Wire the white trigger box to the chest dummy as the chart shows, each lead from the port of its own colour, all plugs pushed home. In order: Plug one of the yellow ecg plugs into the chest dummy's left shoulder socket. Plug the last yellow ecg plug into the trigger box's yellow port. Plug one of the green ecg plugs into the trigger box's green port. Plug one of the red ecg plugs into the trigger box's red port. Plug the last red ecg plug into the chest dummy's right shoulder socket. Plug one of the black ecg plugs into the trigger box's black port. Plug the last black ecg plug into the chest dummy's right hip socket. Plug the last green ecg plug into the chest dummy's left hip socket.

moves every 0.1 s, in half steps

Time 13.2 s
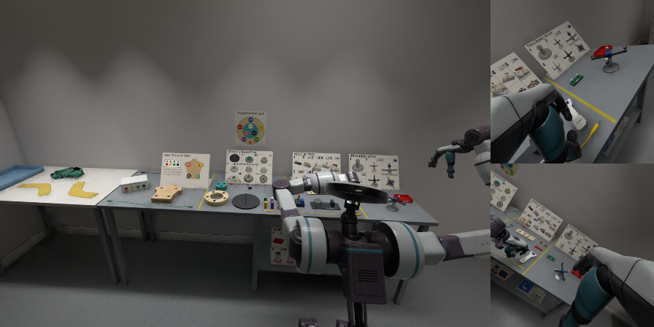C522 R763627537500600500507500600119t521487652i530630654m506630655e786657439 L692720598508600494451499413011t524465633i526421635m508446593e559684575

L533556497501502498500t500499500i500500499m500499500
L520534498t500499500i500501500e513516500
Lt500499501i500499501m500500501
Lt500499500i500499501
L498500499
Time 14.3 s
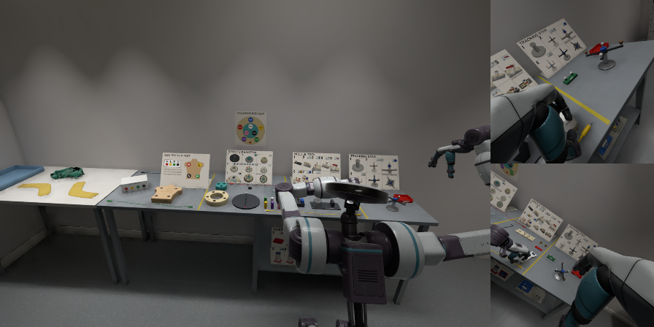C522 R763627537500600500507500600119t521487652i530630654m506630655e786657439 L697729597509599495452500412010t524463633i526421636m508446593e563689575

L520548490500494500500
L515542493502494501500
L510534495e509510499
L506528496500498500500
L501524498
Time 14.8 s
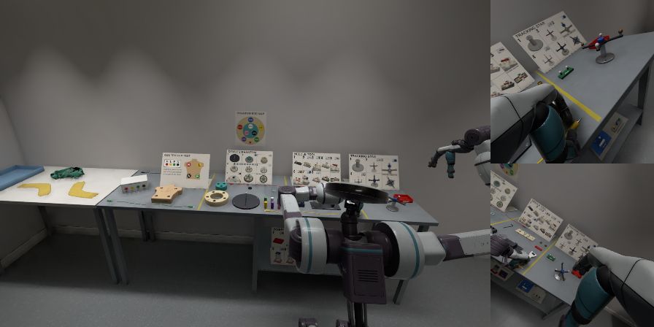C522 R763627537500600500507500600119t521487652i530630654m506630655e786657439 L700740595509599496455500411010t524463633i526421636m508446593e567694575

L500524500
L500514500
hold
L500512500
hold
Lt500499500i500502500
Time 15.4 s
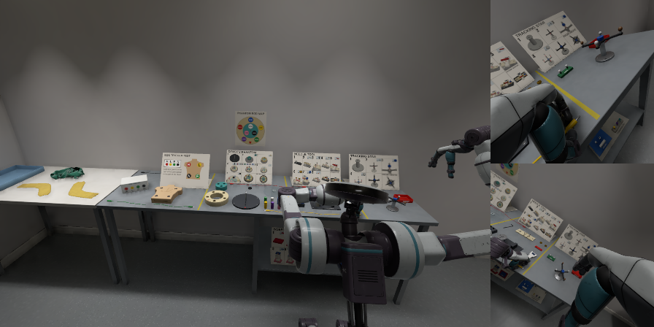C522 R763627537500600500507500600119t521487652i530630654m506630655e786658439 L701741595510600497456502410010t524463633i526421636m508446593e567695575

Lt500495500i500505500
hold
L500510500i501505500
Lt500498500i501505500
Lt500498500i501505500
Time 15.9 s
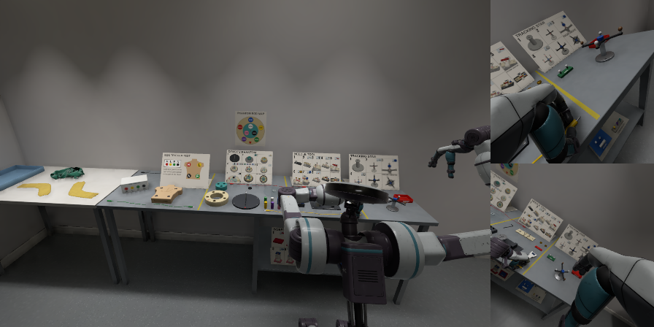C522 R763627537500600500507500600119t521487652i530630654m506630655e786657439 L701741595509600497456502410001t524458633i527427636m508446593e567695575

Lt500497500i501505500
Lt500500499i500501499
Lt500498498i500502498m500500497
Lm500501496
Lt500496499i500503499m500501496
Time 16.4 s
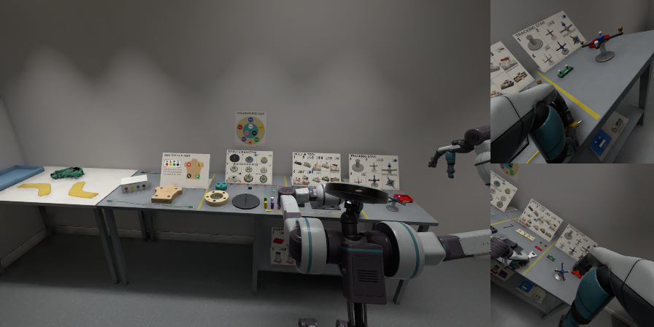C522 R763627537500600500507500600119t521487652i530630654m506630655e786657439 L701741595509600497456501410000t524457632i527430635m508445591e567695575

Li500504499m500500496
Lt501496499m501500496
Lt501494498i501505498m501500496
Lm500500496
Li501506498m500500496
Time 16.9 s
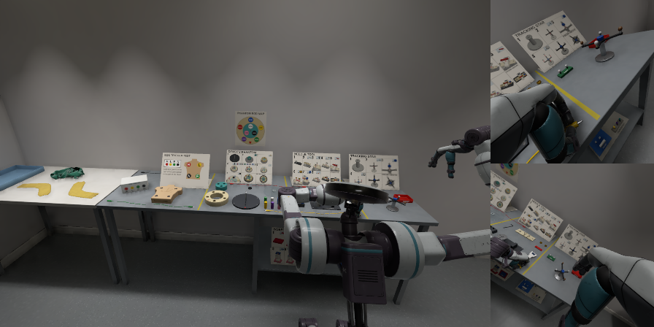C522 R763627537500600500507500600119t521487652i530630654m506630655e786657439 L701741595509600497455501411000t524457633i527431635m509445587e567695575

hold
Lm500500496
hold
L500506500
L500500500i501505497m500500496
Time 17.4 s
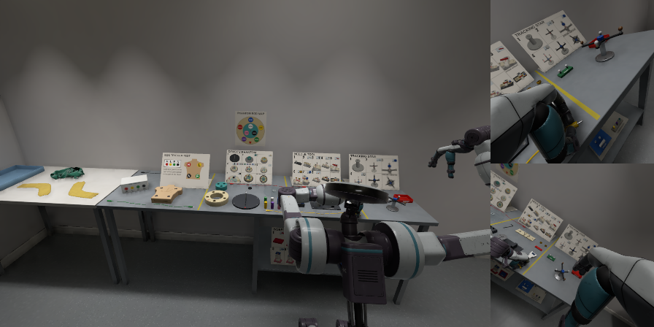C522 R763627537500600500507500600119t521487652i530630654m506630655e786657439 L701741595509600496455501410000t524457633i527431636m509444582e567695575

L499492497
L499482497
L500474500
L500470500
L500470500t501496498i501504498e497478501
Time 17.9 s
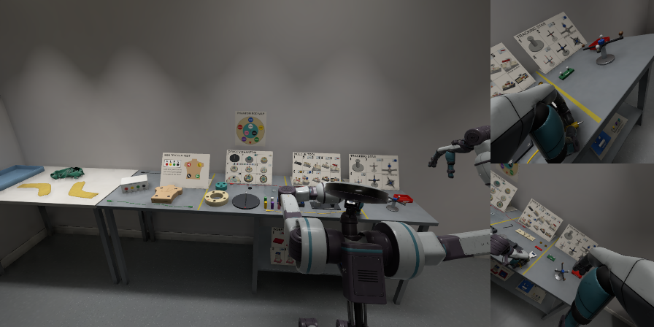C522 R763627537500600500507500600119t521487652i530630654m506630655e786657439 L700737595509599496456500410000t524457633i527431636m509444579e567693575

L500474500t501497499i501502499m500500501
L500484500m500501503
hold
Lm500500503
hold
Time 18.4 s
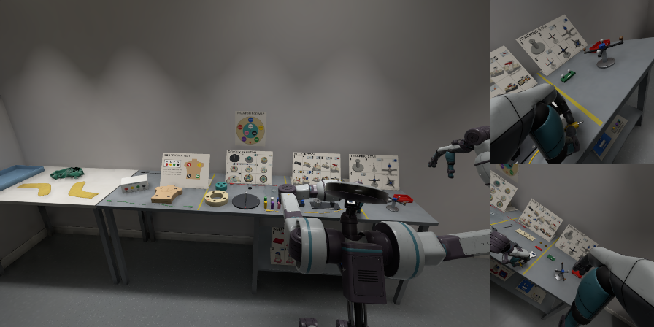C522 R763627537500600500507500600119t521487652i530630654m506630655e786657439 L700733595509599496456500410000t524456633i528431636m509445582e567690575

hold
hold
hold
hold
hold
hold
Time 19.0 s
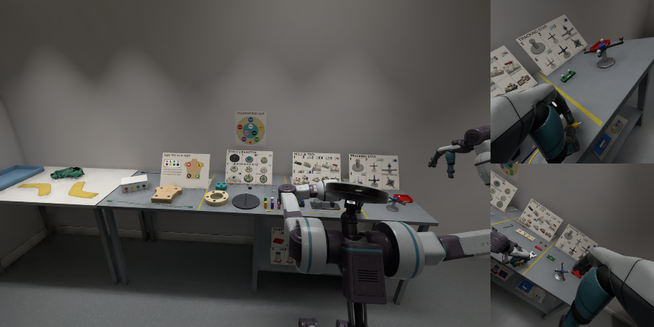C522 R763627537500600500507500600119t521487652i530630654m506630655e786657439 L700733595509599496456500410000t525456633i528431636m509445583e567690575

hold
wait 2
L489472501503498497500i500503498m500501501
L475442498508494494500t501495498i500506497m500501500
L459414496511492493500t501493497i501507496m500500498e460454501
L449400495511494491500m500499497e448446499
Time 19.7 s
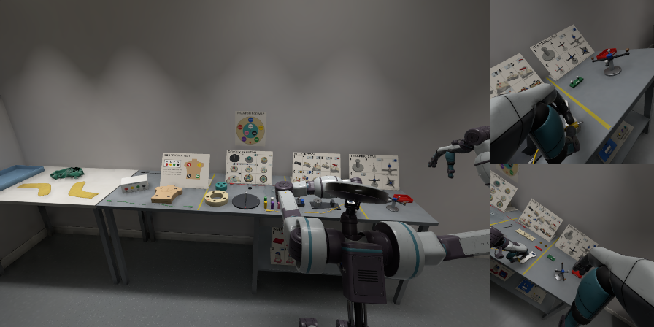C522 R763627537500600500506500600119t521487652i530630654m506630655e786658439 L694719595514599502459508409000t525456633i527431636m509445582e562685575

L440390496514494490500t502491496i502509495m500499497e440448496
L436392497513492492500t502489495i502510494m500499498e434452494
L432394500513494492500t502488494i502512493m500500498e436452490
L430396501513494492500t501487493i502513492e432454487
L428396500515494493500t502485492i503514491e429454484
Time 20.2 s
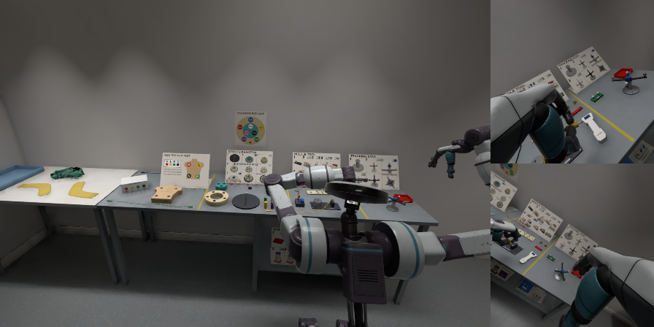C522 R763627537500600500507500600119t521487652i530630654m506630655e786658439 L677690595522596517466524409000t525456633i527431636m509445579e544672573

L426398500515494493500e433456481
L423402501513496492500e429464478
L423402503513496492500e426464475
L421402502515496493500e429466471
L419402502515496493500e430472470
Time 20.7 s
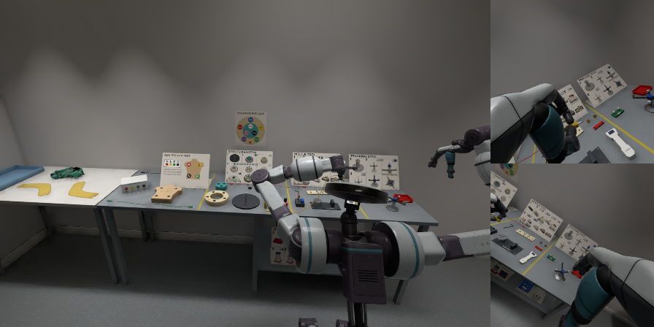C522 R763627537500600500506500600119t521487652i530630654m506630655e786658439 L656663595528590532472539412000t525456633i527431636m509445579e525662566

L418406504513496492500t502487493i503513492e427476466
L418406504513498492500t501488494i502512493e425474461
L418406504515498493500t501490495i501511494
L416406503515496493500t500494497i499507496m500499499
L416410505515496493500t501493497
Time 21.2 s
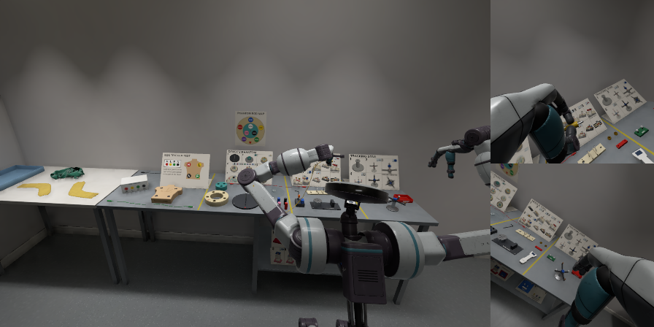C522 R763627537500600500507500600119t521487652i530630654m506630655e786658439 L634637596534583545478553418000t525456633i527431636m509444578e506657556

L416408505515498493500t501494497e435488456
L416408505515498493500e440484454
L418408505515498493500m500500501e445488456
L420408506513498492500e450498462
L419404508516498491500e454496461
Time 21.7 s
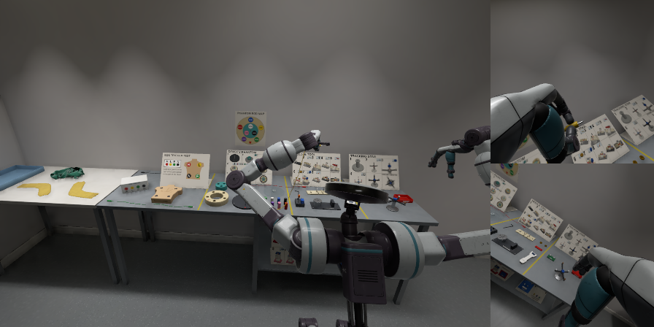C522 R763627537500600500507500600119t521487652i530630654m506630655e786658439 L612612598539573556484565426000t525456633i527431636m509444579e490654544

L419406508516498491500e458496462
L421406507515498493500e467494467
L423404507515498493500e472494471
L427406509513498492500e476490473
L435418509513498494500
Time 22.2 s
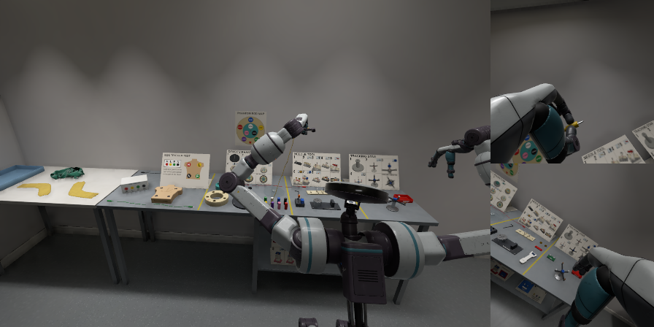C522 R763627537500600500507500600119t521487652i530630654m506630655e786657439 L591586600543562566490575435000t525456633i527431636m509444579e481652536

L449430508510498495500
L457440508510500495500t501493497
L463444508510500495500
L464446507508500494500
L464444507508500496500e499484491
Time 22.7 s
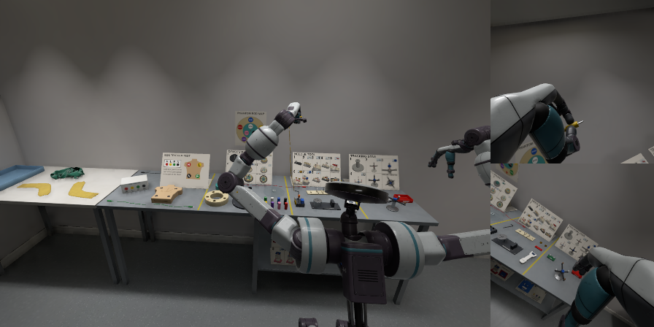C522 R763627537500600500507500600119t521487652i530630654m506630655e786657439 L580569602545555570493581441000t525456633i527431636m509444579e480650533

L466444507508500496500
L466444507508500496500
L469444510508500496500
L469442510508500496500
L471442509508500496500
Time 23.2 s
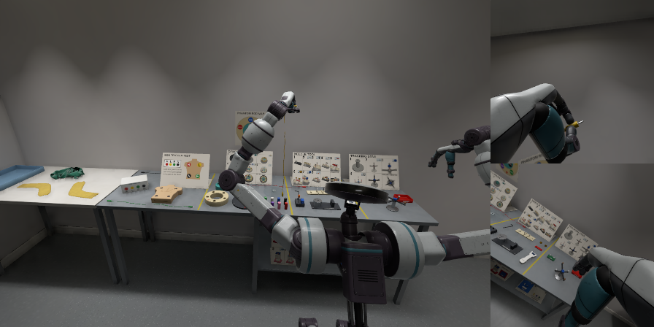C522 R763627537500600500507500600119t521487652i530630654m506630655e786657439 L571553605547549573495584447000t525456633i527431636m509444579e481646533

L473442510508500496500e509480499
L477446511507502498500
L480454508505502498500
L489476507
L497492503
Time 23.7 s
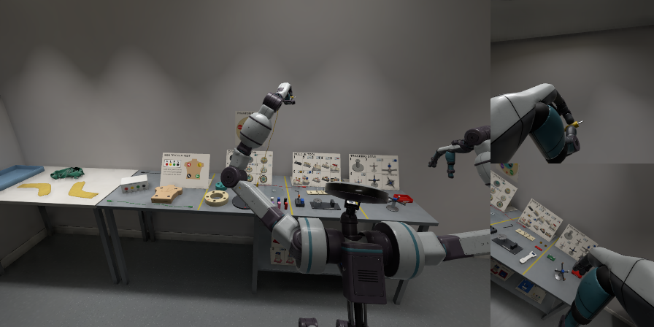C522 R763627537500600500507500600119t521487652i530630654m506630655e786657439 L567542607549546574496586450000t525456633i527431636m509444579e484641534

hold
hold
hold
hold
hold
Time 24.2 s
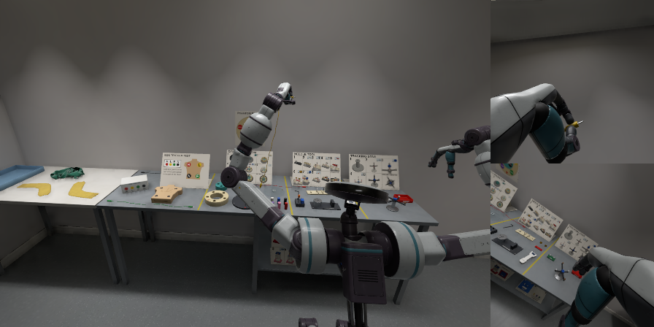C522 R763627537500600500507500600119t521487652i530630654m506630655e786657439 L567542607549545575496587450000t525456633i527431636m509444579e484641534

hold
hold
hold
hold
hold
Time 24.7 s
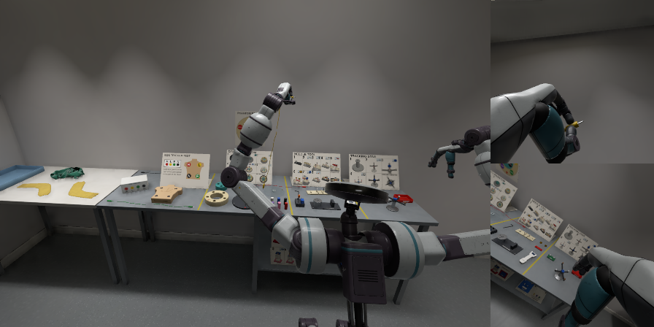C522 R763627537500600500507500600119t521487652i530630654m506630655e786657439 L567542607549545575496587450000t525456633i527431636m509444579e484641534

hold
hold
hold
hold
hold
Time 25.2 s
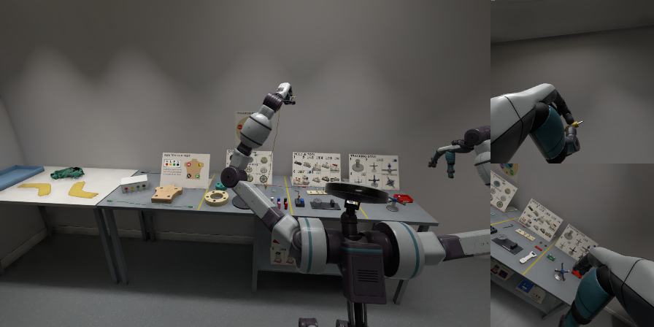C522 R763627537500600500507500600119t521487652i530630654m506630655e786657439 L567542607549545575496587450000t525456633i527431636m509444579e484641534

hold
hold
hold
hold
hold
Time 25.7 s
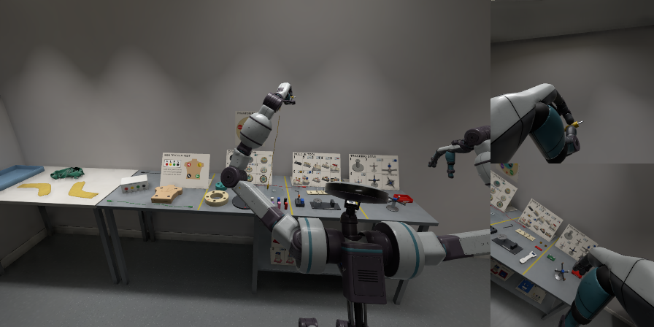C522 R763627537500600500507500600119t521487652i530630654m506630655e786657439 L567542607549545575496587450000t525456633i527431636m509444579e484641534

hold
hold
hold
hold
hold
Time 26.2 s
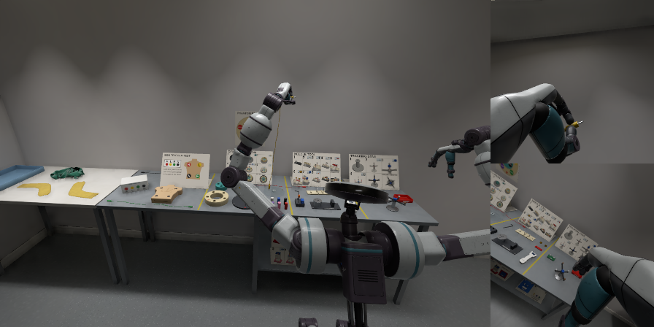C522 R763627537500600500507500600119t521487652i530630654m506630655e786657439 L567542607549545575496587450000t525456633i527431636m509444579e484641534

hold
hold
hold
hold
hold
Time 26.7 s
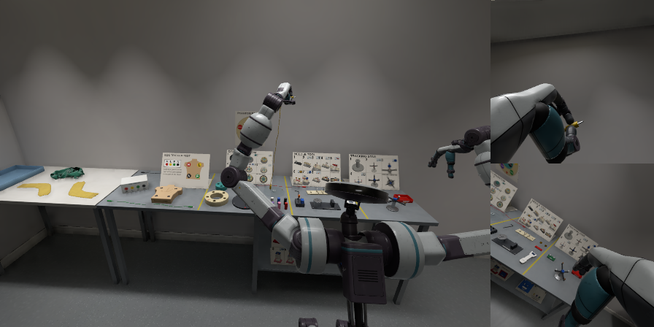C522 R763627537500600500507500600119t521487652i530630654m506630655e786657439 L567542607549545575496587450000t525456633i527431636m509444579e484641534

hold
hold
hold
hold
hold
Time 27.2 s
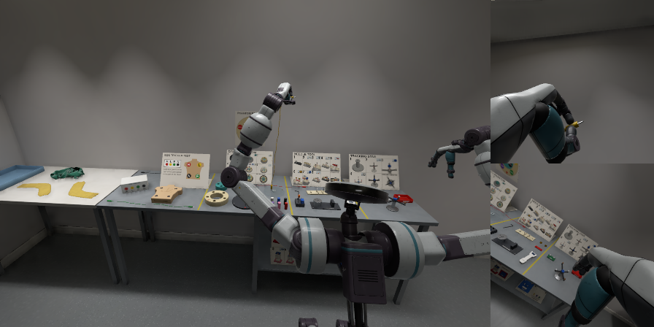C522 R763627537500600500507500600119t521487652i530630654m506630655e786657439 L567542607549545575496587450000t525456633i527431636m509444579e484641534

hold
hold
hold
hold
hold
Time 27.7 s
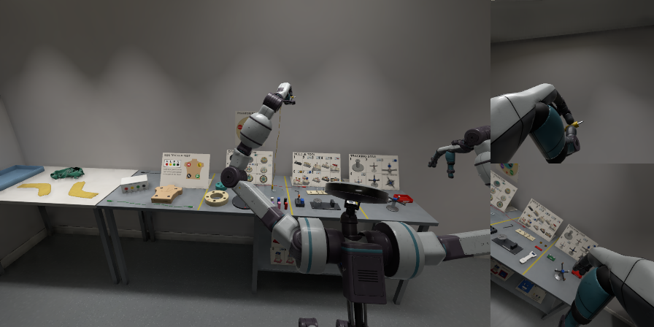C522 R763627537500600500507500600119t521487652i530630654m506630655e786657439 L567542607549545575496587450000t525456633i527431636m509444579e484641534

hold
hold
hold
hold
hold
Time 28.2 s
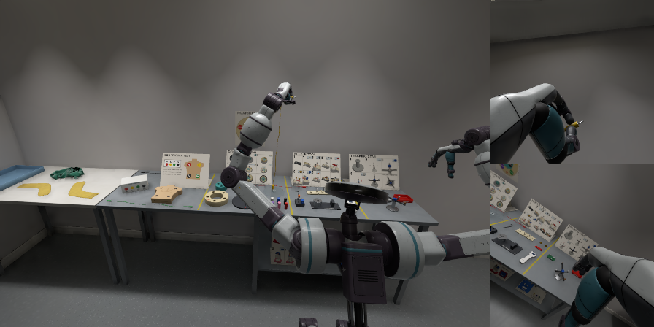C522 R763627537500600500507500600119t521487652i530630654m506630655e786657439 L567542607549545575496587450000t525456633i527431636m509444579e484641534

Lt500494497
hold
hold
hold
hold
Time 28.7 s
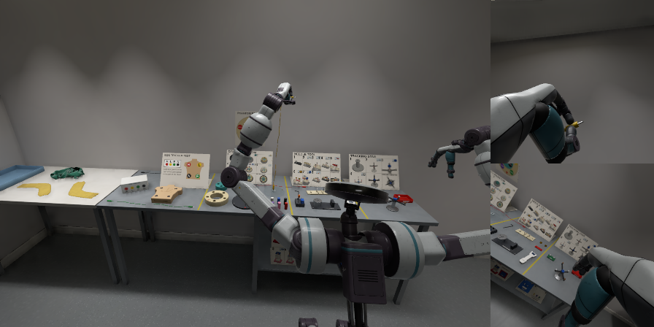C522 R763627537500600500507500600119t521487652i530630654m506630655e786657439 L567542607549545575496587450000t525456633i527431636m509444579e484641534

hold
hold
hold
hold
hold
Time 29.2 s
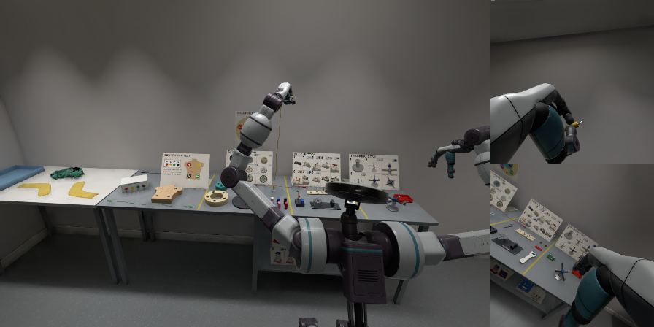C522 R763627537500600500507500600119t521487652i530630654m506630655e786657439 L567542607549545575496587450000t525456633i527431636m509444579e484641534

hold
hold
hold
hold
hold
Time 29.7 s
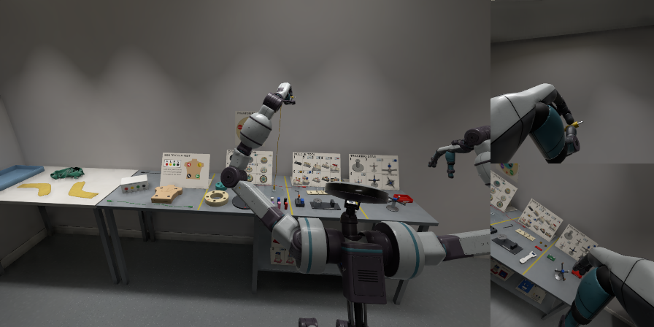C522 R763627537500600500507500600119t521487652i530630654m506630655e786657439 L567542607549545575496587450000t525456633i527431636m509444579e484641534

hold
hold
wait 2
B500502500
B501504500
B501505500
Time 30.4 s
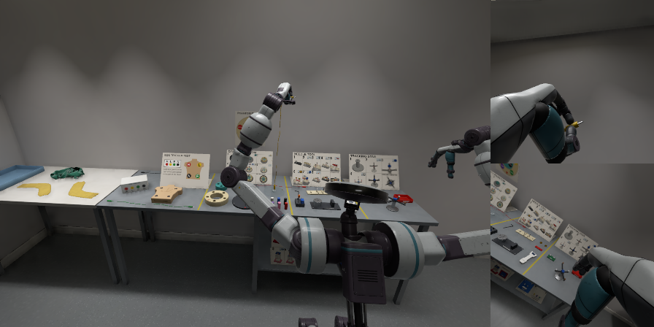C522 R763627537500600500507500600119t521487652i530630654m506630655e785657439 L566542607549545575496587450000t525456633i527431636m509444579e484641534

L496500501 B501506501
B501507501
B501509501
B501510501
B502512501
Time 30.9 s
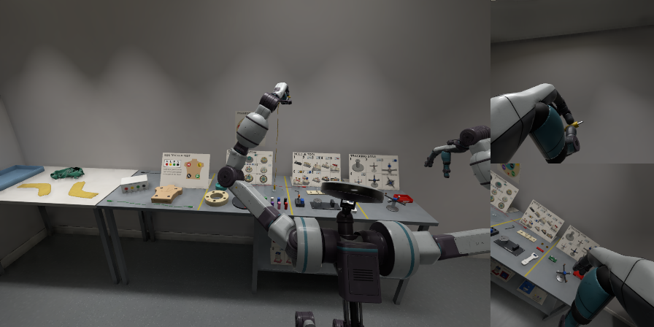C522 R758627538500600500506500600119t521487652i530630654m506630655e781657441 L561542607549545575496587450000t525456633i527431636m509444579e479641534

B502513501
B502514501
B502515502
B502517502
B503518502
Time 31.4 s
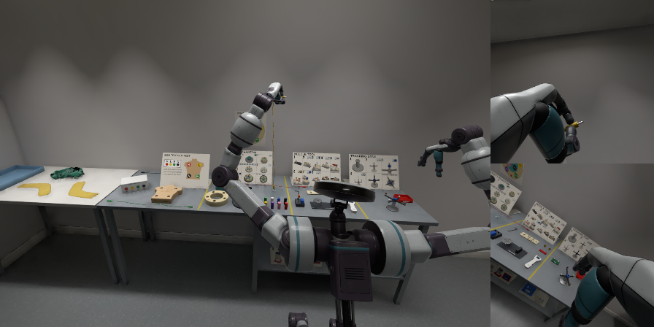C522 R750627541500600500506500600119t521487652i530630654m506630655e773657443 L553542609548545575496587450000t525456633i527431636m509444579e471641535

B503519502
B503521502
B503522502
B503523502
B504524502
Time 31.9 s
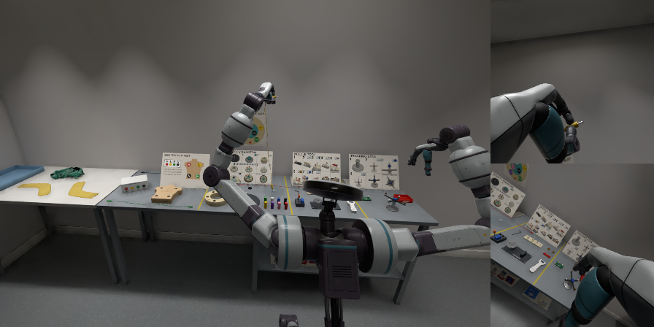C522 R737627544500600500505500600119t521487652i530630654m506630655e762657447 L540542611548545575497587450000t525456633i527431636m509444579e459641536

B504526502
B504527503
B504527503
B504528503
B504530503
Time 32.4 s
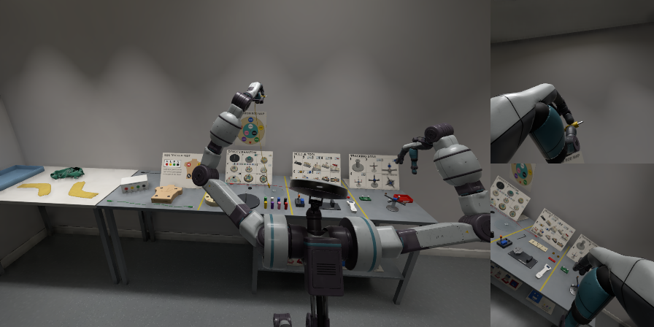C522 R722627548500600500504500600119t521487652i530630654m506630655e747657451 L523542613547545576497587450000t525456633i527431636m509444579e443641538

B504531503
B504531503
B505532503
B505533503
B505534503
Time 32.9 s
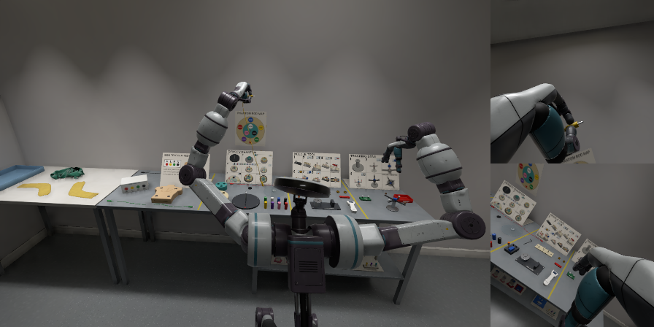C522 R703627553500600500503500600119t521487652i530630654m506630655e730657456 L504542615546545576498587450000t525456633i527431636m509444579e425641539

B505535503
B505536504
B505537504
B505537504
B506538503
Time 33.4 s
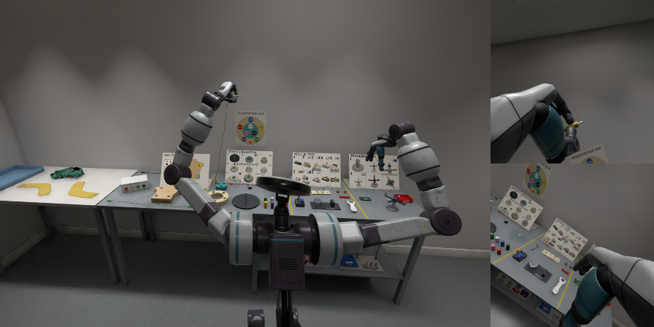C522 R682627558500600500501500600119t521487652i530630654m506630655e710657462 L482542618545545577499587450000t525456633i527431636m509444579e404641541

B506538503
B505539504
B505539504
B506540504
B506540504
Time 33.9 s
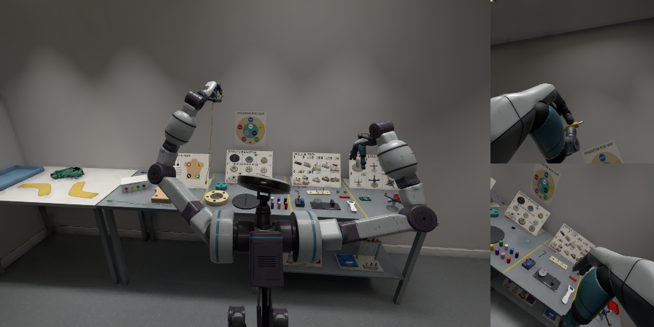C522 R660627563500600500500500600119t521487652i530630654m506630655e689657467 L459542620544545578499587450000t525456633i527431636m509444579e382641542

B506540504
B506541504
B506541504
B506541504
B506542504
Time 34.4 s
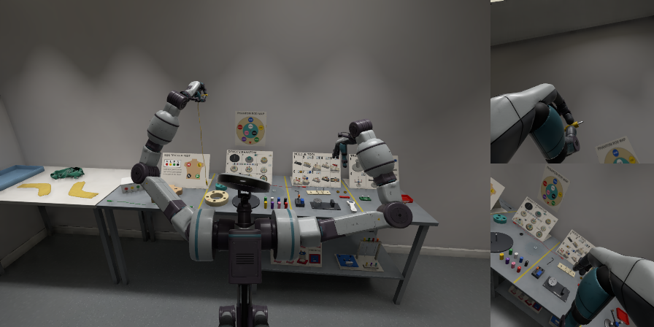C522 R636627568500600500498500600119t521487652i530630654m506630655e666657473 L434542622543545578500587450000t525456633i527431636m509444579e358641543

B506542504
B506542504
B506541504
B506541504
B505542504
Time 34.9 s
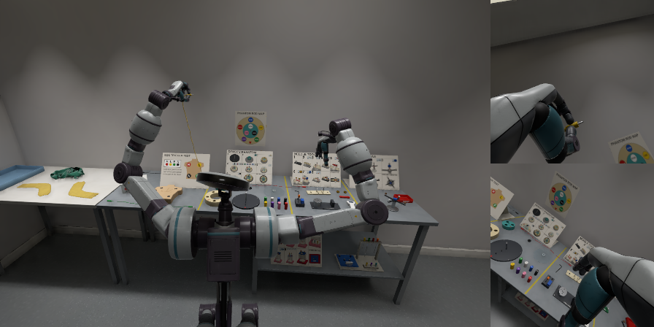C522 R611627573500600500497500600119t521487652i530630654m506630655e643657478 L409542624542545579501587450000t525456633i527431636m509444579e334641544

B505542504
B506541504
B506541504
B506541504
B506541504
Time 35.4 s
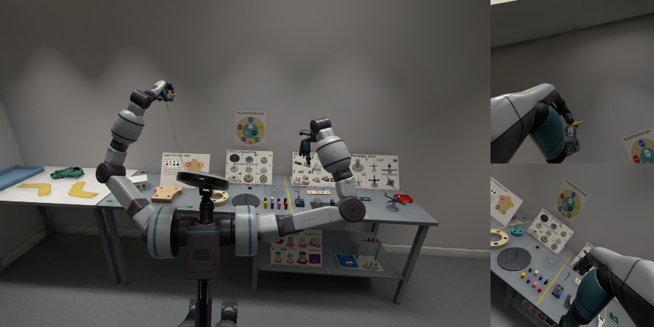C522 R587627578500600500495500600119t521487652i530630654m506630655e620657483 L384542625540545580502587450000t525456633i527431636m509444579e310641544

B506540504
B506540504
B506539504
B505539504
B505539504
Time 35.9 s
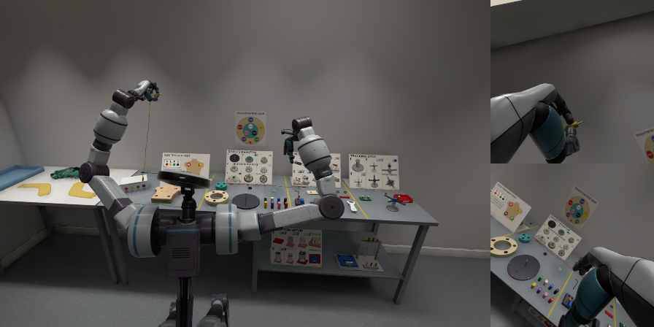C522 R563627582500600500494500600119t521487652i530630654m506630655e598657488 L359542626539545580502587450000t525456633i527431636m509444579e287641543

B505538503
B506537503
B505536503
B505536504
B505535504
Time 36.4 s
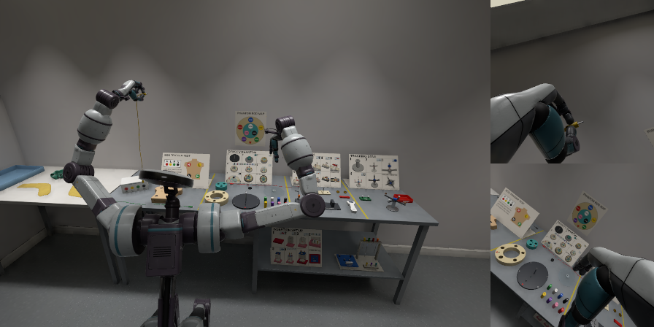C522 R541627585500600500493500600119t521487652i530630654m506630655e577657491 L337542627538545581503587450000t525456633i527431636m509444579e266641543

B505534503
B505534503
B505533503
B505532503
B504530503
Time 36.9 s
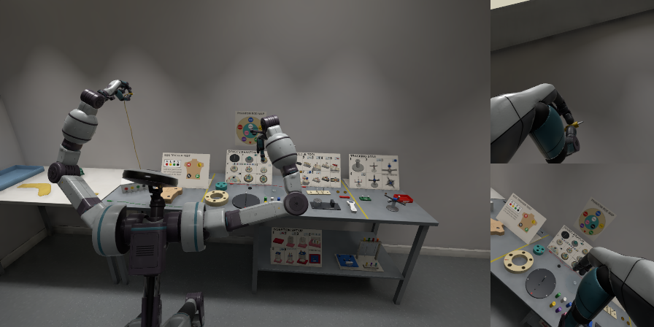C522 R521627588500600500491500600119t521487652i530630654m506630655e559657495 L317542627537545581504587450000t525456633i527431636m509444579e246641543

B504530503
B504529503
B504528503
B504526503
B504525502
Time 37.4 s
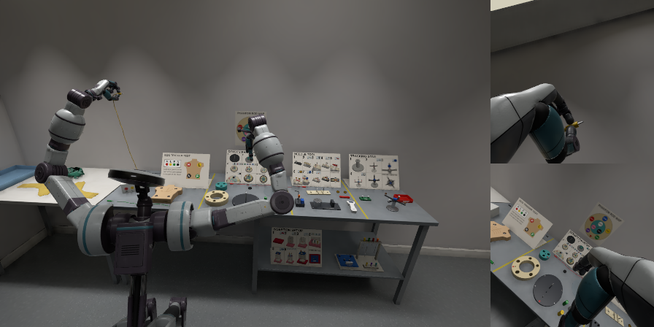C522 R504627590500600500490500600119t521487652i530630654m506630655e543657497 L299542627536545582504587450000t525456633i527431636m509444579e230641542

B503525502
B503524502
B503522502
B503521502
B503520502
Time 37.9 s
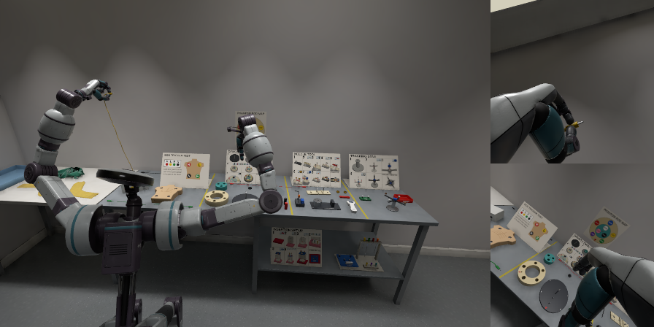C522 R491627591500600500490500599119t521487652i530630654m506630655e530657499 L285542627536545582505587450000t525456633i527431636m509444579e217641541

B503518502
B503517502
B502516502
B502514501
B502513501
